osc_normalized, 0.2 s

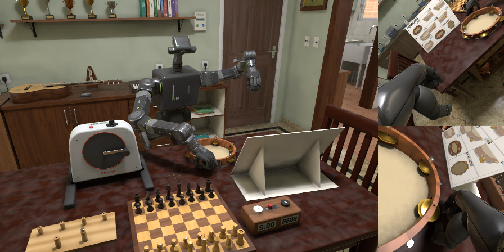R 678 -204 769, 0 0 -100, 73 69 0, 13, tips 17 26 106, 18 65 107, 6 44 73, -10 40 65, -21 39 59. L 344 383 1010, 0 0 -100, -91 42 0, 52, tips 15 -14 124, 21 -80 126, 4 -80 125, -13 -81 122, -28 -83 109. Base. Camera 1564 -829 1450, -79 48 -38, 52 85 -2

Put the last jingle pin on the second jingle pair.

[-0.019, 0.021, 0.001, 0.000, 0.000, 0.000, 0.71, 0.000, 0.000, 0.000, -0.007, 0.012, 0.001, 0.000, 0.000, 0.000, -0.001, -0.001, 0.007, -0.001, 0.000, 0.006, 0.000, 0.000, 0.000, 0.000, 0.000, 0.000, -0.08, 0.000, 0.000, 0.000, 0.000, 0.000, 0.000, 0.000, 0.000, 0.000, 0.000, 0.000, 0.000, 0.000, 0.000, 0.000, 0.000, 0.000, 0.000]
